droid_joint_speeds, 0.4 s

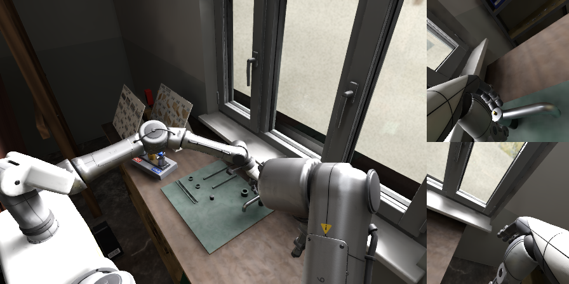R joints 85 109 -44 102 -89 98 -137, 455 -482 1223, 0 1 -100, 88 -48 0, 104, tips 9 -10 133, 25 112 135, 7 113 135, -11 113 131. L joints 99 16 -101 56 132 -36 -39, 764 -123 854, 11 0 -99, -20 98 -2, 39, tips 14 -23 134, 26 -78 135, 7 -78 135, -11 -43 71. Torso joints 620. Base. Camera 101 -566 1690, 55 61 -57, 71 -70 -5

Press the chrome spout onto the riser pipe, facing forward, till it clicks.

[0.00, 0.00, 0.00, 0.00, 0.00, 0.00, 0.00, 0.00, 0.000, 0.000, 0.000, 0.000, 0.000, 0.000, 0.000, 0.000, 0.000, 0.000, 0.000, 0.000, 0.00, 0.00, 0.00, 0.00, 0.00, 0.00, 0.00, 0.72, 0.002, -0.010, 0.002, 0.000, 0.013, 0.000, 0.000, 0.012, 0.000, 0.000, 0.000, 0.000, 0.000, 0.000, 0.000, 0.000]
